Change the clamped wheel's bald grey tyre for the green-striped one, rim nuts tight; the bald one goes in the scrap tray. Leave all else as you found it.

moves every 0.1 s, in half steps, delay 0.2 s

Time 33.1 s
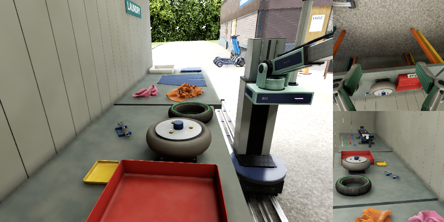C521 R669542394464593491495488401096e688498422

hold
R477500514497508498500
R442498534493520496500
R409496555488532492500
R390496567488542490500
R382496571486548489500
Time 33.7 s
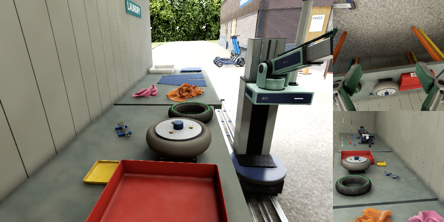C521 R666542395464593491491487401096e685498424

R379496572484552487500
R378496573484554487500
R380496575484556487500
R380496575484558487500
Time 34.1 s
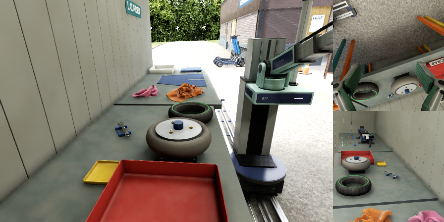C521 R645542408469595492462480410096e667497434

R378496573484560487500
R378496573487562487500
R378496573487564487500
R378496573487566487500
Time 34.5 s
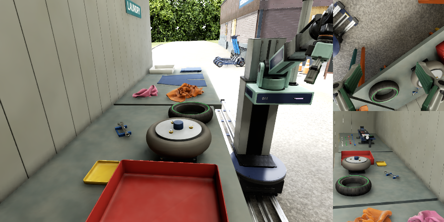C521 R627541419473596493437477426096e648496445

R380496575487568487500
R378496573489568488500
R378496573489568488500
R378496573492568487500
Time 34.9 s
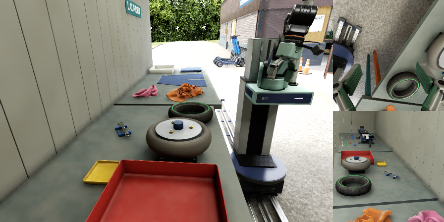C521 R605540432479598494410479461096e629495455

R378496573492568487500
R378496573493568488500
R378496573493568488500
R378496573495568490500
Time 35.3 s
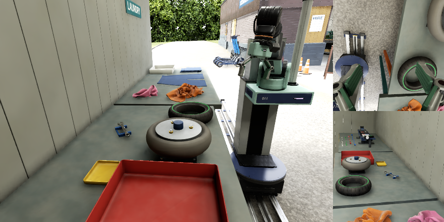C521 R585540445485599496401485499096e609494464

R378496573495566490500
R380496575497564491500
R380496575497564491500
R380496575499562490500
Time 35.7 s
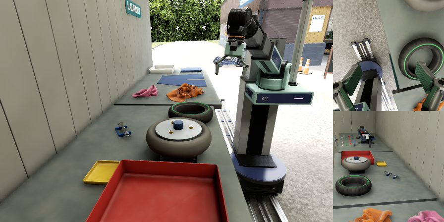C521 R565539457490599497407492537096e589493473

R378496573499560490500
R378496573501556491500
R378496573502554494500
R381496573502550494500
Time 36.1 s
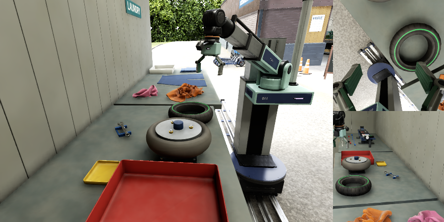C521 R545538469496600498426498567096e569492482

R383496570502548494500
R409496555501536496500
R445498533501522498500
hold
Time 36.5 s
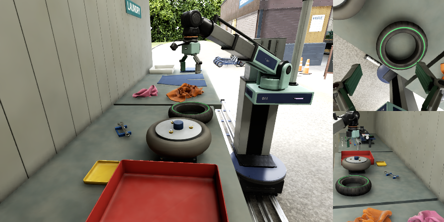C521 R528538479499600499445500584096e548490491

hold
hold
hold
B501500500
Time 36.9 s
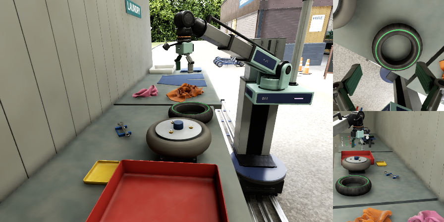C521 R521537484500600500453500589096e541490495

B508500500
B519500500
B532500500
B544500500
B553501500
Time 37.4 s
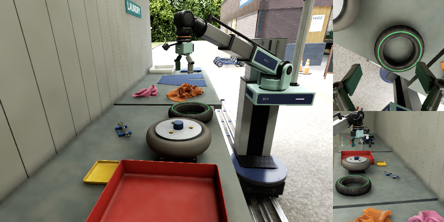C521 R520537479500600500453500588096e541490491

B559501499
B563500499
B564500500
B562500500
